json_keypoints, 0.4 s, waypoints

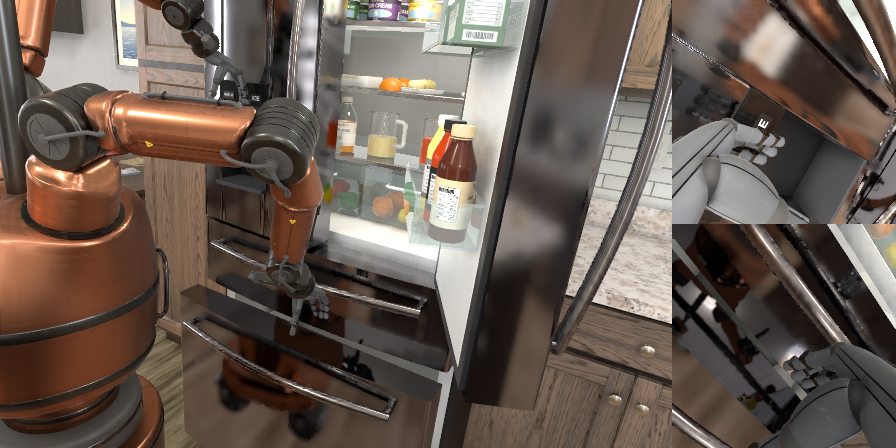R 428 -286 728, 0 -1 -100, 97 25 0, 81, tips 13 -11 103, 18 89 104, 3 90 105, -11 90 102. L 428 39 1181, 0 0 -100, -100 0 0, 81, tips 13 10 103, 18 -89 104, 3 -89 105, -11 -90 102. Camera -184 -948 1270, 68 66 -32, 71 -70 8
{"right": {"points": [428.2, -285.0, 847.6, 379.6, -298.4, 727.6, 476.9, -272.9, 727.6], "thumb": [12.6, -10.6, 103.2], "index": [17.8, 89.0, 104.3], "middle": [3.3, 89.6, 105.4], "ring": [-10.6, 89.9, 102.2]}, "left": {"points": [427.8, 38.8, 1300.9, 377.4, 38.8, 1180.9, 478.0, 38.8, 1180.9], "thumb": [12.6, 10.3, 103.3], "index": [17.8, -89.0, 104.3], "middle": [3.4, -89.5, 105.3], "ring": [-10.6, -90.1, 102.1]}}

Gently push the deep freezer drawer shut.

{"right": {"points": [322.7, -265.3, 783.9, 274.1, -278.6, 663.9, 371.4, -253.1, 663.8], "thumb": [12.5, -10.3, 103.3], "middle": [3.3, 90.3, 105.4]}, "left": {"points": [427.5, 38.5, 1300.9, 377.2, 38.6, 1180.9, 477.8, 38.5, 1180.9]}}
